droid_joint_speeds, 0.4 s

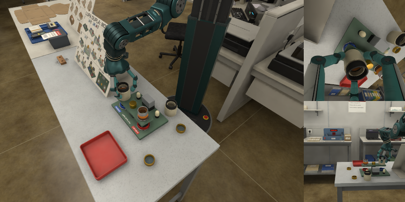R joints 15 41 47 -25 -90 -86, 569 -136 102, 7 25 -97, 30 92 26, 56, tips 0 -36 152, 31 18 152, -33 19 152. Torso joints 830. Base. Camera 963 222 588, -60 -34 -73, -50 87 1

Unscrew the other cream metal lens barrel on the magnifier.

[0.01, 0.03, -0.06, 0.12, -0.39, 0.97, 0.57, 0.000, -0.006, 0.000, 0.009, 0.005, 0.000, -0.013, 0.008, 0.001, 0.000, 0.000, 0.000, 0.000]
